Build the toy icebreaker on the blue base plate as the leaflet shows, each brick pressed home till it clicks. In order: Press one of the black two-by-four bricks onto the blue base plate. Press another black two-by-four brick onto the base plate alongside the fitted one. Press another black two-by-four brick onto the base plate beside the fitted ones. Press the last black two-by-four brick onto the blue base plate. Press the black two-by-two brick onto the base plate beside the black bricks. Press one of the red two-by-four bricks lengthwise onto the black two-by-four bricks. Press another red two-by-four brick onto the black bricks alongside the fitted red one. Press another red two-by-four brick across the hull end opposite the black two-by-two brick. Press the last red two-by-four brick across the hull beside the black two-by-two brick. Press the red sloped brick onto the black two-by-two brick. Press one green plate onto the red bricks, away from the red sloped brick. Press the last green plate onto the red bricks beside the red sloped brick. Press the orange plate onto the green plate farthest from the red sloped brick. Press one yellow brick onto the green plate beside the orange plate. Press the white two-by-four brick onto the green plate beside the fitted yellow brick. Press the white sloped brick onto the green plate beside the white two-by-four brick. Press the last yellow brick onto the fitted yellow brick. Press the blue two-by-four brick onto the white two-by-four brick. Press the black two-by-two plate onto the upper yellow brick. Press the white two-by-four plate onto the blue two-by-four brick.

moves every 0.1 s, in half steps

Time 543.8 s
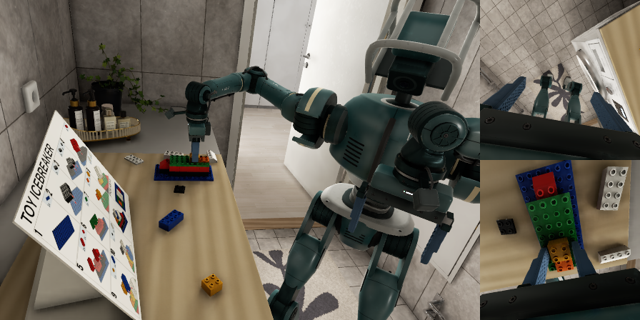C527 R478623485500600500483500598039e523567546 L576589357500600500416500555110e650544347

R501480502500496500500
R497466505500490500540
R488464515500474500540
R477474525500456500540e503506503
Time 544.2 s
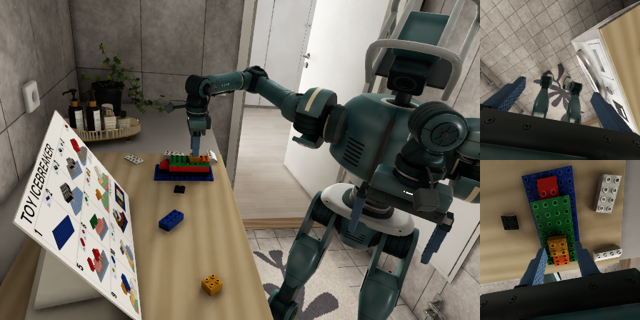C527 R477617486500600500474500596050e524567546 L576589357500600500416500555110e650544347

R465486539500442500532e503508503
R459496547500436500500e506506504
R456504551500432500500e503500501
R456510551500430500500e500502500
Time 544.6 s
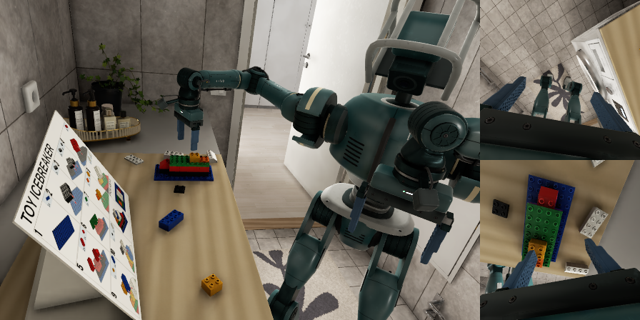C527 R469616495500600499435501576082e524568546 L576589357500600500416500555110e650544347

R458516550500430500500e497504499
R459522547500430500500e495504497
R462528544501432502500e495506497
R467534539501436502500
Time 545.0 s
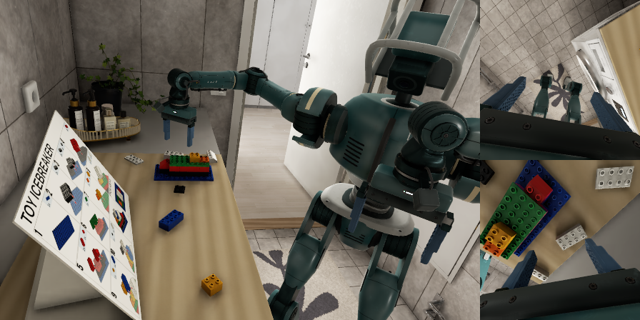C527 R461619504501600499409501541082e523569546 L576589357500600500416500555110e650544347

R477536527500448500500
R488532515500462500500
R496520506501480502500
R499508503
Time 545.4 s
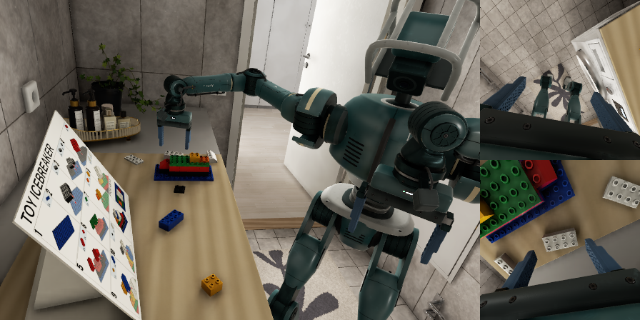C527 R457626508500600500400500508082e523569546 L576589357500600500416500555110e650544347

R500500500500498500500
R500500500
hold
R500504500
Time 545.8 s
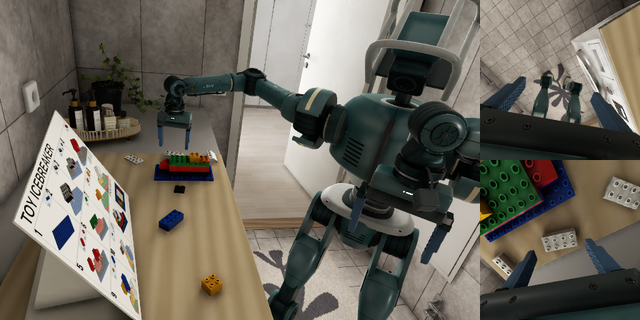C527 R457627508500600500400500507082e523569546 L576589357500600500416500555110e650544347

R499522498
R499542496
R499546496
R499536498
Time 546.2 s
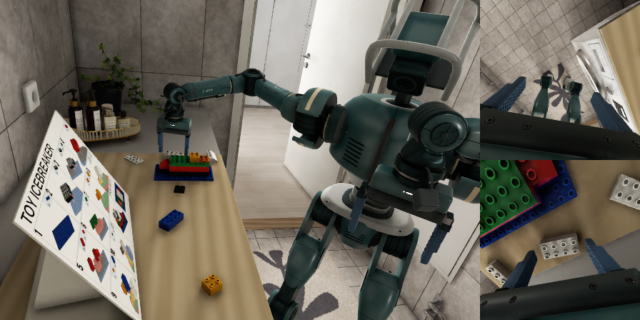C527 R457633508500600500400500507082e522570545 L576589357500600500416501555110e650544347

R500520500
hold
hold
R502500499500500500472
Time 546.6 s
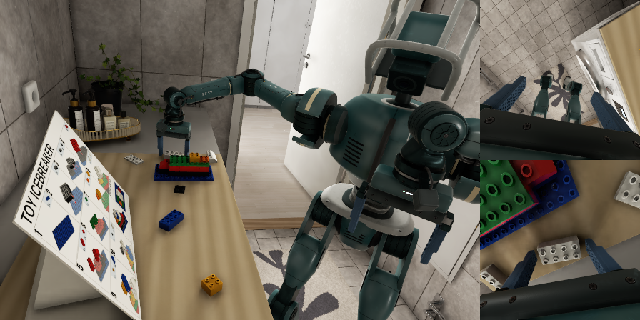C527 R457636508500600500400500507082e522570545 L576589357500600500416500555110e650544347

hold
R500500500
hold
hold
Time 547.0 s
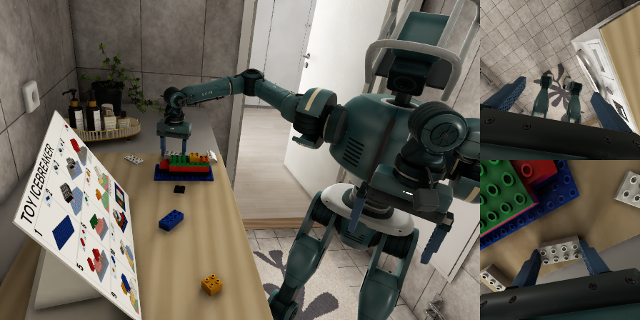C527 R457636508500600500400500507062e522570545 L576589357500600500416500555110e650544347

hold
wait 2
R500482500500512500500e503504501
R501462496500528500500e503502501
R506448487500544500500e503498501
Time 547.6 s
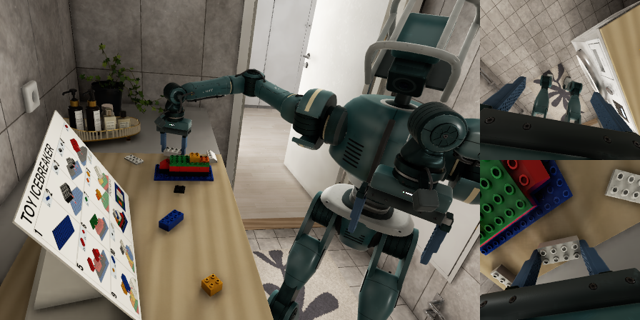C527 R457631507500600500402500521062e522570545 L576589357500600500416500555110e650544347

R510442480502556499500e497496499
R515444468500564500500e497498499
R519448456500568500500e492494494
R524458446500568500500e489496493
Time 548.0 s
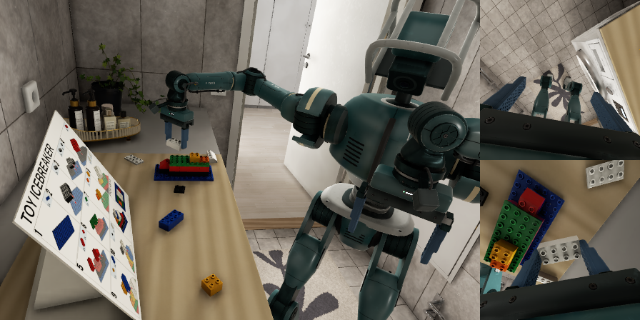C527 R460621501500600500418500557062e522569545 L576589357500600500416501555110e650544347

R526468441500570500500e487502492
R528478438500570500500
R528490438500570500500
R524506446500562500500
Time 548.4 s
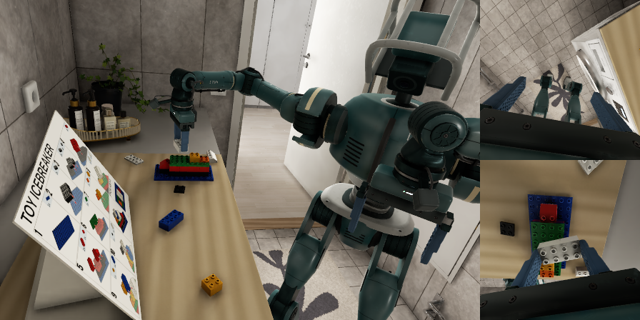C527 R466616487500600500460500592062e518569543 L576589357500600500416501555110e650544347

R520518458500554500500
R513526475499538498500
R505526490499520498500
R501516497498508501500
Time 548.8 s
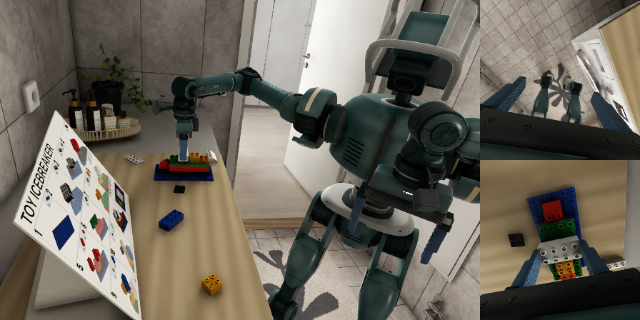C527 R469620483501600500482500598062e517568541 L576589357500600500416501555110e650544347

R500506500
hold
hold
hold
R505502503
